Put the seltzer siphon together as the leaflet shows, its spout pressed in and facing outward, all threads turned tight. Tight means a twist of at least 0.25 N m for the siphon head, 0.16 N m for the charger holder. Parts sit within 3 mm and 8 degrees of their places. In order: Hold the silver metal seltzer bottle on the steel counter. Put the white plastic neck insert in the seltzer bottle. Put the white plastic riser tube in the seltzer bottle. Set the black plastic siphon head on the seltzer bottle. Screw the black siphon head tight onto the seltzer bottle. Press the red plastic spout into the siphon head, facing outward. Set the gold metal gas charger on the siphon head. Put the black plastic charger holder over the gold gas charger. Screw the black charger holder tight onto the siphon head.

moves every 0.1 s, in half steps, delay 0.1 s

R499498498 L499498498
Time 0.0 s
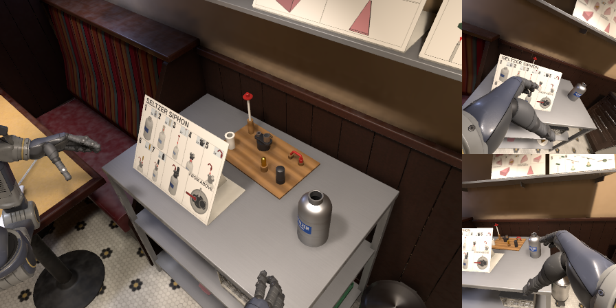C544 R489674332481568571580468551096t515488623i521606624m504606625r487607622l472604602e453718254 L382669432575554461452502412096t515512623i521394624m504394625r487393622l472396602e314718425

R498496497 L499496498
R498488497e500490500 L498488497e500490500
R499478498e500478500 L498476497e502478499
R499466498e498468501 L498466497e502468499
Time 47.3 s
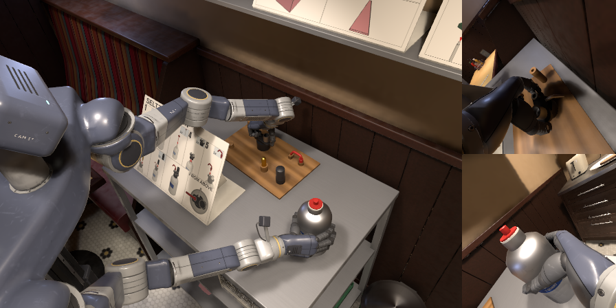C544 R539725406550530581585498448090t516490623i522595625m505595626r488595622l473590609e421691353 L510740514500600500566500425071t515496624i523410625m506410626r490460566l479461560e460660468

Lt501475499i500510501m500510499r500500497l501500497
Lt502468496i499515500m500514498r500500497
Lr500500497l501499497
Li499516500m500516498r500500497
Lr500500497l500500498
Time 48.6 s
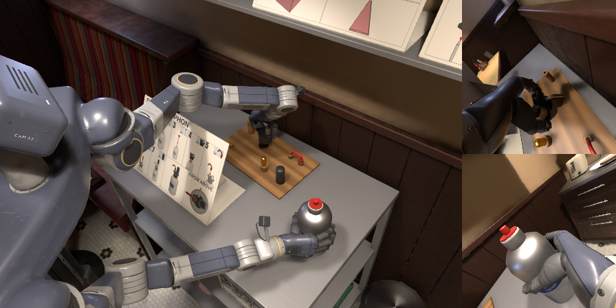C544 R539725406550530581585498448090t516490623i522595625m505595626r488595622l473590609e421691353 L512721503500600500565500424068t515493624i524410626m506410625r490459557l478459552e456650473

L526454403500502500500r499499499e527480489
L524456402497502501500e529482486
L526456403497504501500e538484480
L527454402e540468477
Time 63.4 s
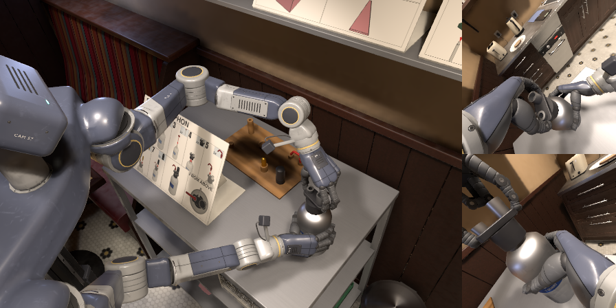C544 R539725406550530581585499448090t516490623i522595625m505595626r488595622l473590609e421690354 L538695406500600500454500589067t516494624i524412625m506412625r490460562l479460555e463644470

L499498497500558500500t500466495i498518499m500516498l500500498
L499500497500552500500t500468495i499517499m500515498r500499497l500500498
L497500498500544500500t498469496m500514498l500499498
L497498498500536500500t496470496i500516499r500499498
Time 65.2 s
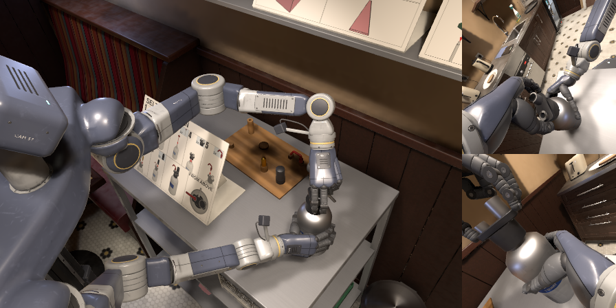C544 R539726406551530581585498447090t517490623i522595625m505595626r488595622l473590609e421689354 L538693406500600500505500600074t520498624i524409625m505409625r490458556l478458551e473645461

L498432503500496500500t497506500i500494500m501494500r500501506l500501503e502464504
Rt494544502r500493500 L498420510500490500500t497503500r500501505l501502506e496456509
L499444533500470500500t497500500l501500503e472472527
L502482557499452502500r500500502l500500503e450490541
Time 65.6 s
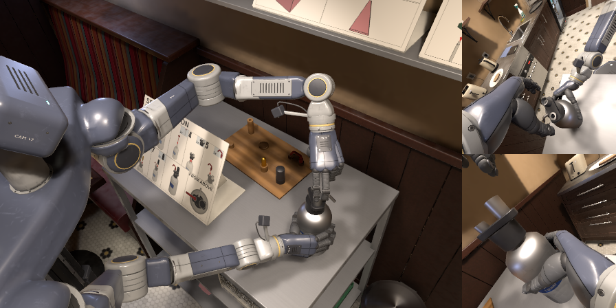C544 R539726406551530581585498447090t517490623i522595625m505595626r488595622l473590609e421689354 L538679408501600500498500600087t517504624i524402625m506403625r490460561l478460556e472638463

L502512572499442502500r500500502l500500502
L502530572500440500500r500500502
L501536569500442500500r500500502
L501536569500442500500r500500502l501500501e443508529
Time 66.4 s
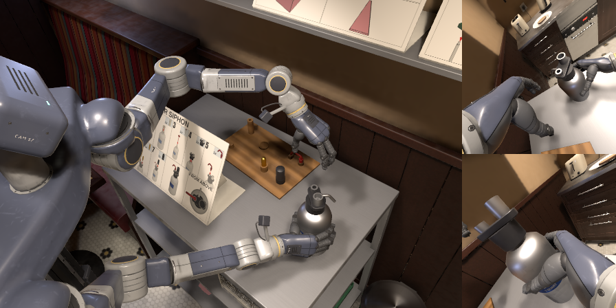C544 R539725406551530581585499447090t516490623i522595625m505595626r488595622l473590609e421690354 L540690439500600500421500561086t515504624i524402625m506403625r490460566l479460559e448639478

L501536569500442500500
L501534569500442500500e475484507
L501534569500442500500e487476505
L503534570503440499500e493480503
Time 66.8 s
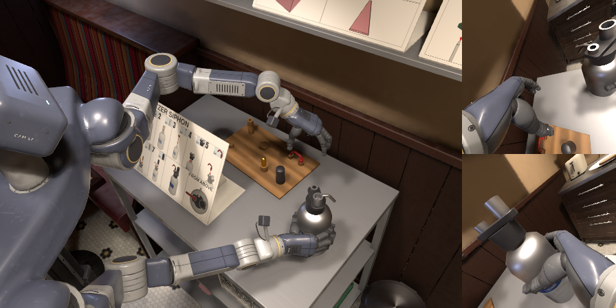C544 R539725406551530581585499447090t516490623i522595625m505595626r488595622l473590609e421690354 L540698455500600499402500520086t515504624i524402625m506403625r490460566l479461560e440637480

L503534570503440499500e503488499
L501534569500440500500e508494498
Rr500492501l501497501 L501536569500440500500
L501540569500442500500
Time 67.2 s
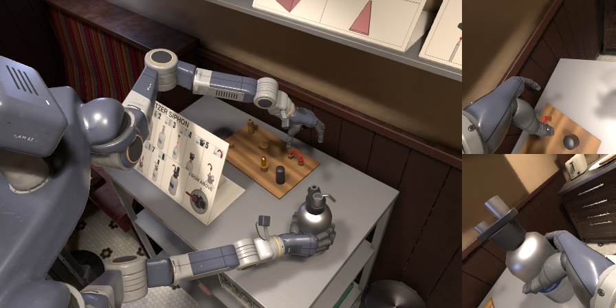C544 R539725406551530581585499447090t516490623i522595625m505595626r488595622l473590609e421690354 L541706471500600499403500475086t515504624i524402625m506403625r490460566l479461560e440634480

L502550564501446498500
L502562557503450499500e530536489
L502568540502464501500e531536487
L500568522500478500500e525538488
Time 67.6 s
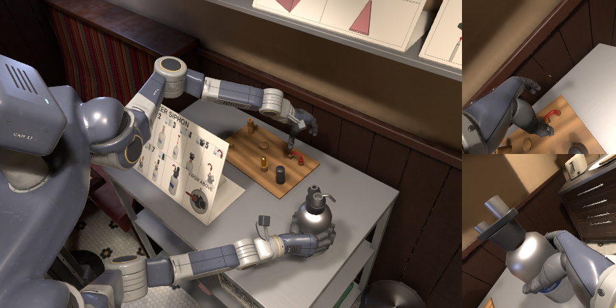C544 R539725406551530581585499447090t516490623i522595625m505595626r488595622l474590609e421689354 L541718485500600500420500440086t515504624i524402625m506403625r490460566l479461560e445640479

L500554507
L499534502
L498516499
L498504499502498501500
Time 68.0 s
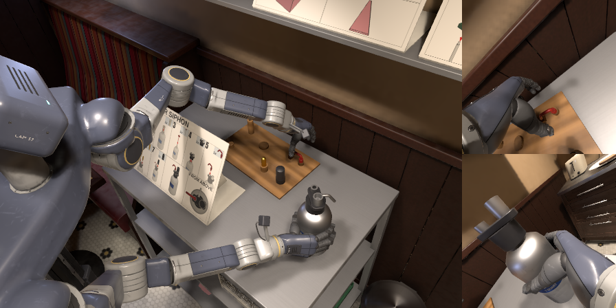C544 R539725406551530581585499447090t516490623i522595625m505595626r488595622l474590609e421690354 L541729487500600499424500435086t515504624i524402625m506403625r490460566l479461560e448647477

hold
L499498497500500500500
hold
hold
Lt500501500i499499500m500506499
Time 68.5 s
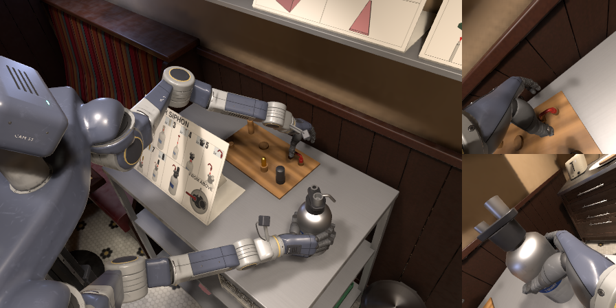C544 R539725406551530581585499447090t516490623i522595625m505595626r488595622l474590609e421690354 L541729487500600500424500435086t515504624i524402625m506403625r490460566l479461560e448647477

Lt500503500i496496500m499527492
Lt500506499i493494499m499547471
Lt500507498i493494498m500542456
Ri498476500l499497501 Lt500505499m501522465
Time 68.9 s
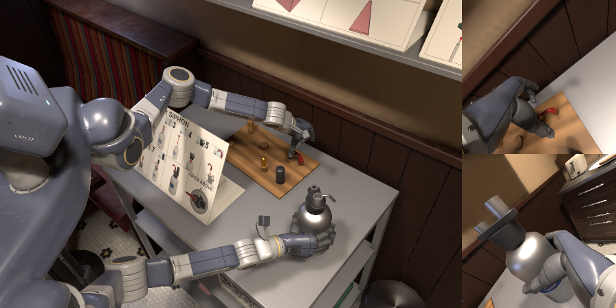C544 R539725406551530581585499447090t516490623i522595625m505595626r488595622l474590609e421690354 L541729487500600500424500435073t515508624i518397625m505444605r490460566l479461560e448647477

Lm501506483
Lm501502493
Lm500501495
hold
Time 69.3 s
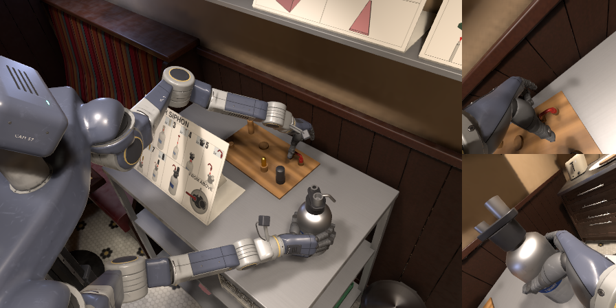C544 R539725406551530581585498447090t516490623i522595625m505595626r488595622l473590609e421690354 L541729487500600500424500435072t515512623i515394624m506457577r490460566l479461560e448647477

hold
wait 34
L499506497t500493502i500514502
L499516497t500488501i500518502
L498524499t500489501i500515501
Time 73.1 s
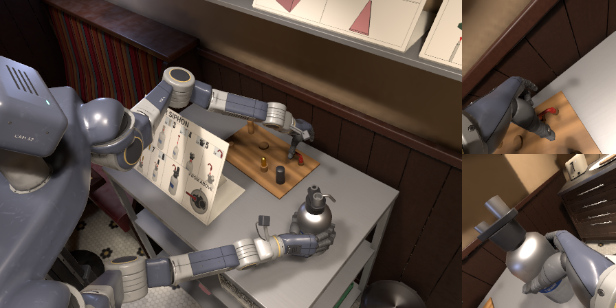C544 R539725406551530581585498447090t516490623i522595625m505595626r488595622l473590609e421690354 L541730487500600500424500435063t515508624i515403625m506457575r490460566l479461560e449647477

L498526499t500489500i500512500
L498530499t500489500i500511500
L499532497t500489500i500511500
Rl501498501 L498530499t500489500i500512500e510514492
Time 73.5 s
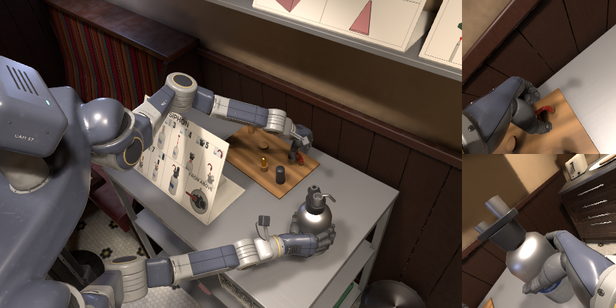C544 R539725406551530581585498447090t516490623i522595625m505595626r488595622l473590609e421690354 L541737487500600500424500434039t515493625i515420626m506457575r490460566l479461560e449651475

L499528497t500490500i500510500
L501522498t500491500i500506500
L498518499t500491500
L498512499t500499499i500505499
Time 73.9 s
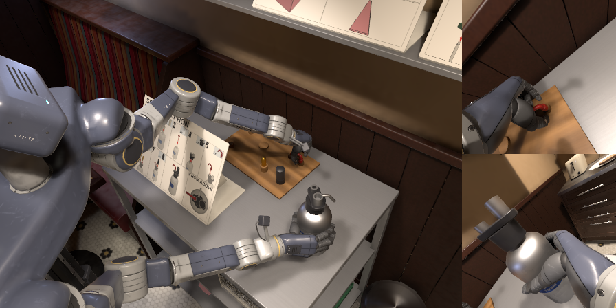C544 R539725406551530581585499447090t516490623i522595625m505595626r488595622l474590609e421690354 L541743487500600500424500435022t515481625i516431626m506457575r490460566l479461560e451655474

L498508499t500494499i500510498m500500498r500500498l500499498
Lt500499500i500501500m500499500r500499500l500499500
Lt500492499i500504499m500500499r500500499l500500499
Lt500498500i499495501m500500501r500500501l500500501
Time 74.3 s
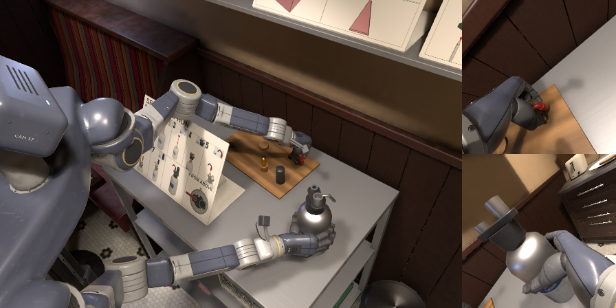C544 R539725406551530581585499447090t516490623i522595625m505595626r488595622l474591609e421690354 L541745487500600500424500435015t515476624i516436625m506457574r490460565l478460559e451656473

hold
Lt500499501i500501501
Lt500496500i500505500
Li500506500
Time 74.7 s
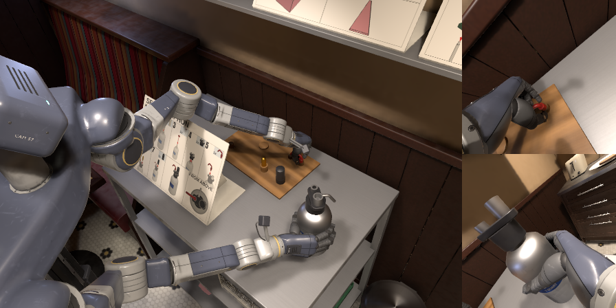C544 R539725406551530581585499447090t516490623i522595625m505595626r488595622l474591609e421690354 L541745487500600500424500435012t515473624i515435626m506457574r490460566l478461560e451656473

Lt500495500i501506500
Li501506500
Lt500497500i500503499
Lt500497499i500505498
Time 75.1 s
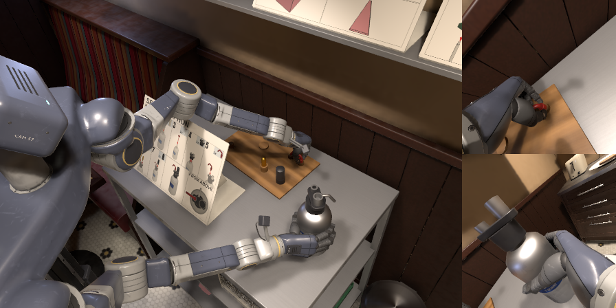C544 R539725406551530581585499447090t516490623i522595625m505595626r488595622l474591609e421690354 L541744487500600500424500435005t515469625i516440626m506457574r490460566l478461560e451656473

Rr501493500l500497501 Lt501490497i502512496m500500498r500500498l501500498
Lt501484495i503517494m500500497r500500497
Lt501483494i503518493m500500497r500500497l501500497
Lt501482494i503518493m500500497r500500497
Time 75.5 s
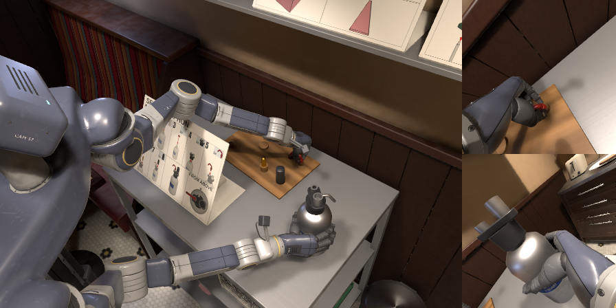C544 R539725406551530581585499447090t516490623i522595625m505595626r489595622l473591609e421690354 L541745487500600500424500435003t515468624i516442625m506457572r490460564l479461558e451656473

Lm500500497r500500497l500500498
L499496497m500500497r500500497l500500498
L499478497t502483494m500500497r500500497l500500498
L498456496
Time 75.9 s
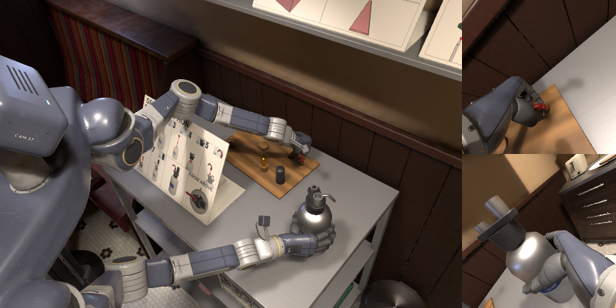C544 R539725406550530581585499447090t516490623i522595625m505595626r489595622l473591609e421690354 L541744487500600500424500435003t515467624i517442626m506456568r490460560l479460555e451656473

L497430486500502500500t502488497i501513496m500500497r500499497l500499498e489456516
L498414472500506500500t501493498i500508497m500500497l500499498e486446517
Rr500492501l500497501 L496418449500512500500t502492498i501510497m500500497l500499498e488450514
L497426430500518500500t502489497i502511496m500499498r499499499e490454510
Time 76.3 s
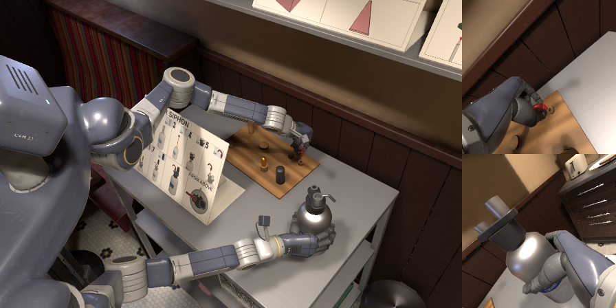C544 R539725406550530581585499447090t516490623i522595625m505595626r489595622l473591609e421690354 L541728483500600500422500437004t515468624i516442626m506456565r490459557l478459552e448648477

L495434419499520502500t502487496i502513495m500499498l500499499e495458507
L496436417499520502500t501486496i502514495r500499499e501462503
L498444426500520500500t502484495i503516494r500498499e502466501
L497454437500518500500t502482494i503517493
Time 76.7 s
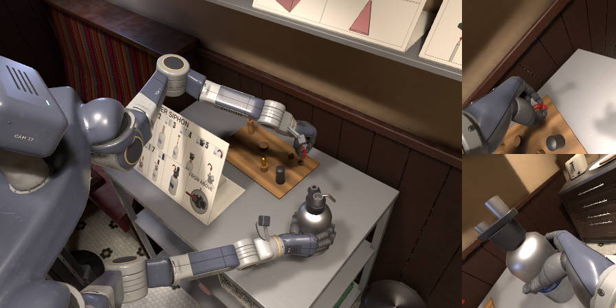C544 R539725406550530581585499447090t516490623i522595625m505595626r489595622l473590609e421690354 L540715468500600500415500448004t516468624i516442625m506455563r490458556l478458551e447638478

L497466454499512502500
L497478469499506502500
L499490484500504500500
L499496494
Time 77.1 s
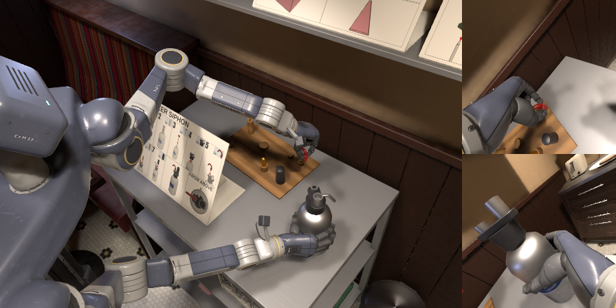C544 R539725406550530581585499447090t516490623i522595625m505595626r489595622l473590609e421690354 L540708457500600500410500456004t516468624i516443625m506455563r490457556l478458551e448633478

hold
hold
L499492487498502499500
L498482474498506499500
L497470459500510500500e508476496
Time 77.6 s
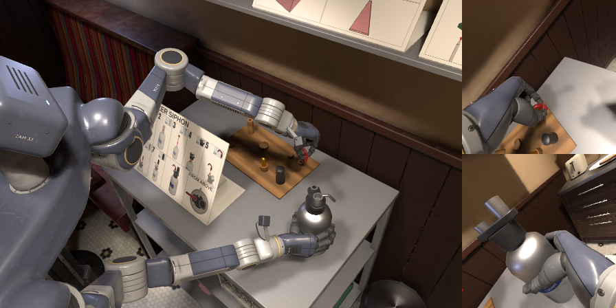C544 R539725406550530581585499447090t516490623i522595625m505595626r489595622l473590609e421690354 L540707456500600499409500458004t516468624i516443625m506455563r490457556l478458551e447633478

L497458444502514501500
L497448427500518500500
L496440417500520500500
L496438414500522500500e522464486
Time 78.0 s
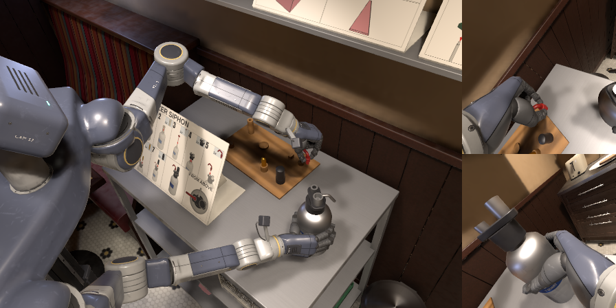C544 R539725406550530581585499447090t516490623i522595625m505595626r489595622l473590609e421690354 L540698444500600500406500467004t516468624i516443625m506455563r490457556l478458551e449628477

L496438414499522502500e522466486
L496438414499522502500e526496487
L495442416500522500500e529506486
L496458424500518500500e527492485
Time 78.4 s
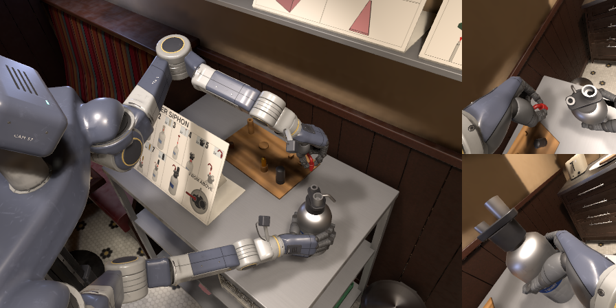C544 R539725406550530581585499447090t516490623i522595625m505595626r489595622l473590609e421690354 L539684425500600500401500483004t516468624i516443625m506455563r490457556l478458551e454623474

L497480434499516502500
L497504459499510502500
L499520484498504499500
L499516497
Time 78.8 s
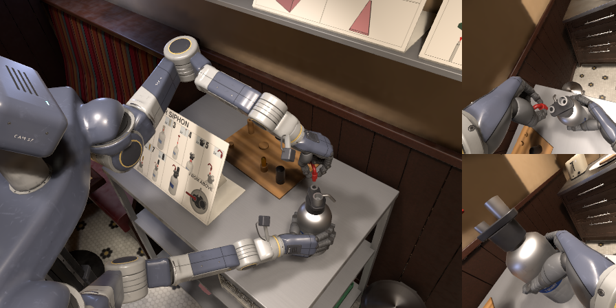C544 R539725406550530581585499448090t516490623i522595625m505595626r489595622l473590609e421690354 L538680412499600500400499495004t516468624i516443625m506455563r490457556l478458551e460622471

L498506499
hold
hold
L501504498502506501500
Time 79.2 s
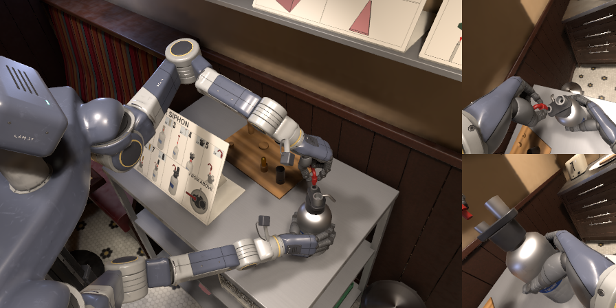C544 R539725406550530581585499447090t516490623i522595625m505595626r489595622l473590609e421690354 L538682412500600499400500495004t516468624i516443625m506455563r490457556l478458551e460624471

L503510499503510502500
L501514498
L499512497
L499512497
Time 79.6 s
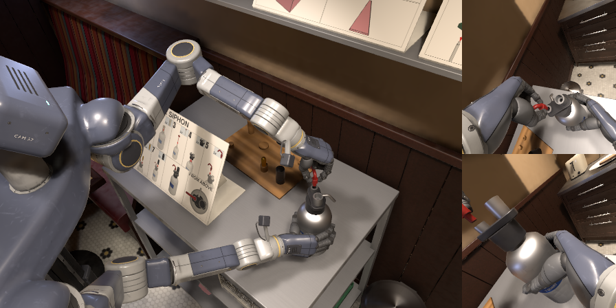C544 R539725406550530581585499447090t516490623i522595625m505595626r489595622l473590609e421690354 L538684412499600500400499500004t516468624i516443625m506455563r490457556l478458551e460625471

L499510497t501482494
L498506499
hold
hold
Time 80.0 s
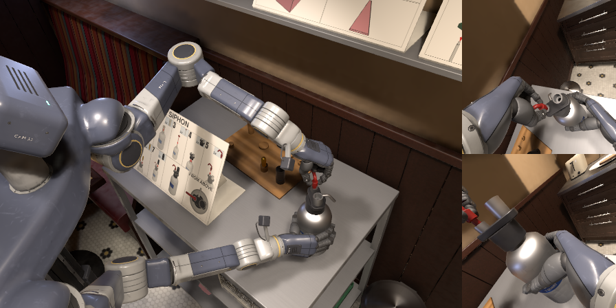C544 R539725406550530581585499448090t516490623i522595625m505595626r489595622l473590609e421690354 L538686412499600500400499500004t515468624i516443625m506455563r490457556l478458551e461626471

hold
L499504497501500498500
L499508497502500497500e500496500
L499512497
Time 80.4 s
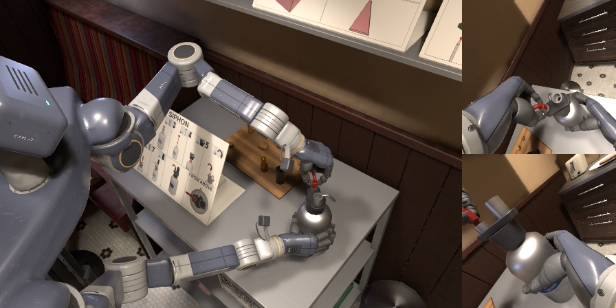C544 R539725406550530581585499448090t516490623i522595625m505595626r489595622l473590609e421690354 L538687412499600501400499500004t515468624i516443625m506455563r490457556l478458551e461626471

L498512499
L498512499
L498514499
L498518499
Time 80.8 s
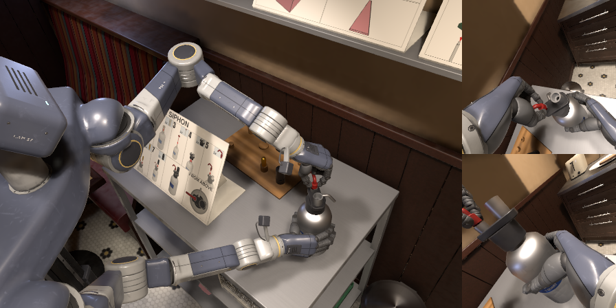C544 R539725406550530581585499447090t516490623i522595625m505595626r489595622l473590609e421690354 L538688412501600501400501500004t515468624i516443625m506455563r490457556l478458551e461627471

L500520500
hold
Li503515495
Rt496544502i499475500r499493500 L498510499
L498502499
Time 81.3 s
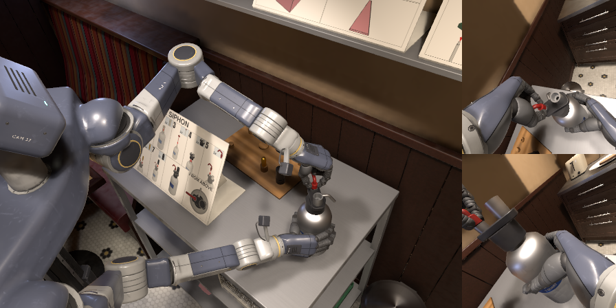C544 R539725406550530581585499447090t516490623i522595625m505595626r489595622l473590609e421690354 L539689412501600501400501500004t515468624i516443625m506455563r490457556l478458551e461627471

L498496499
L498492499
Rr500492501 L499490497
L499490497
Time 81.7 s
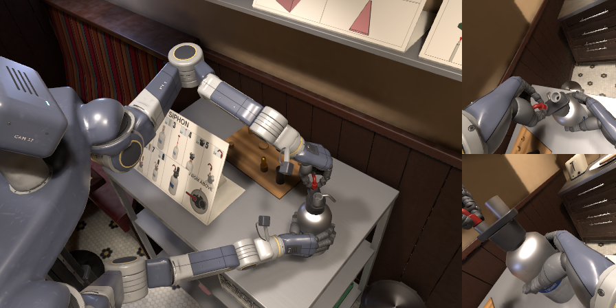C544 R539725406550530581585499448090t516490623i522595625m505595626r488595622l473590609e421690354 L538688412500600501400500500004t515468624i517442626m506455563r490457556l478458551e461627471

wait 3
L499494497t501491497i500509497
L499496497t500501500i500501500
Lt500501500i500499500
L498492499t500502500i500497500
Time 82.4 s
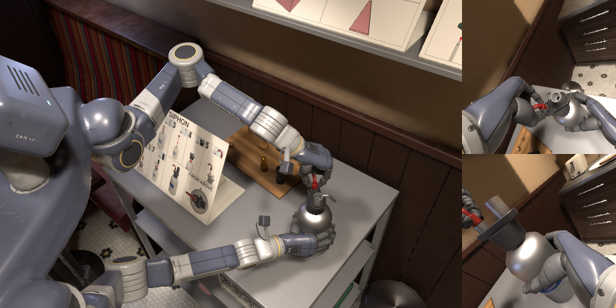C544 R539725406550530581585499447090t516490623i522595625m505595626r488595622l473590609e421690354 L539688412500600501400500500005t515469624i517442626m506455563r490457556l478458551e461627471

L498478499t500502500i500496500
L497458501500498500500t500507500i499490500m500500502r500501502l500501501e497474498
L493436507500488500500t500514500i499484500m500503504r500503503l500500503e492476502
L489430516500478500500t500511500i499486499m500502508r500501505l500501504e489486505
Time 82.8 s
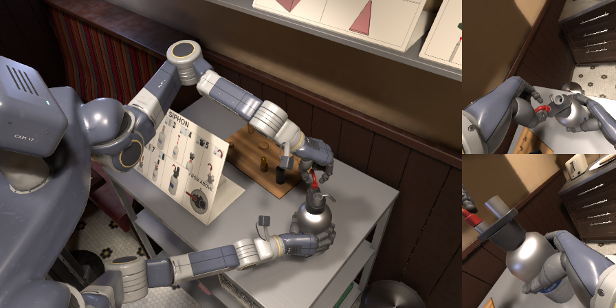C544 R539725406550530581585499448090t516490623i522595625m505595626r488595622l473590609e421690354 L539683412501600501400501499012t515473624i517437626m506455563r490457556l478459551e460624471

L482462534498460499500i499492499m500501507r500501503e490506508
L477502547497446498500m500499506r500500502l501502504e494516505
L476528552497440498500m500499504r500500502e493514507
L476538552497438498500r500500502l501501503e499510502
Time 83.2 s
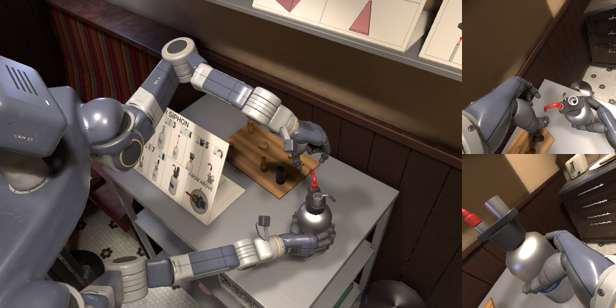C544 R539725406550530581585499448090t516490623i522595625m505595626r488595622l473590609e421690354 L535674419502600500404502471028t515484624i515423625m506457572r490459561l478460556e458624472

L476540552497438498500r500500502e503512499
L475540551498438499500r500500502l500500502e504516501
L474540552499438497500r500500502l500500501e504520501
L474540552498438496500r500500502e507526497
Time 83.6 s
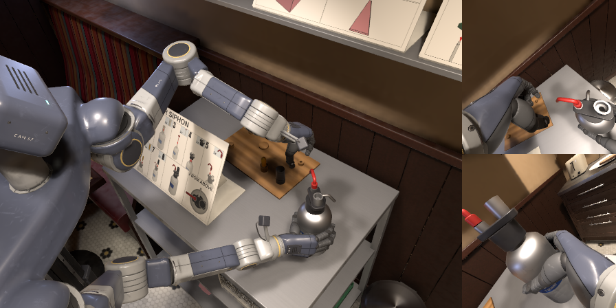C544 R539725406550530581585499448090t516490623i522595625m505595626r488595622l473590609e421690354 L530683431504600498428501430029t515484624i515423625m506457574r490459564l479461559e458627473

L476538552497438498500e506526499
L476538552497438498500e507530497
L475538551498438499500e506532499
L475540551499438497500e504528498
